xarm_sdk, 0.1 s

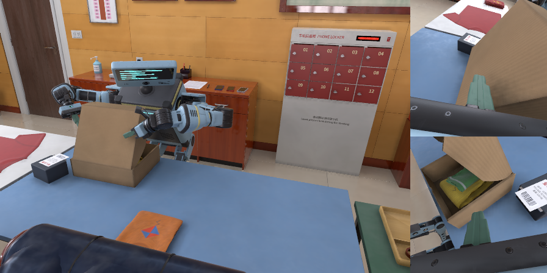R 416 -274 946, 33 70 -64, 90 -43 0, 0. L 561 117 1004, 4 -88 -47, -100 -4 -1, 0. Base. Camera 1577 818 1536, -87 -28 -41, -32 95 1
right.set_servo_cartesian([415.8, -274.4, 945.9, -179.9, -50.4, 64.6])
right.set_gripper_position(0)
left.set_servo_cartesian([561.1, 116.5, 1004.5, -178.5, -61.8, -88.8])
left.set_gripper_position(0)
base.move(0.0, 0.0, 0.0)

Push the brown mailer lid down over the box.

right.set_servo_cartesian([416.0, -274.2, 945.4, -179.8, -50.5, 64.7])
left.set_servo_cartesian([559.8, 116.1, 1003.5, -178.5, -61.8, -88.8])
left.set_gripper_position(1)
base.move(0.1, 0.0, 0.0)
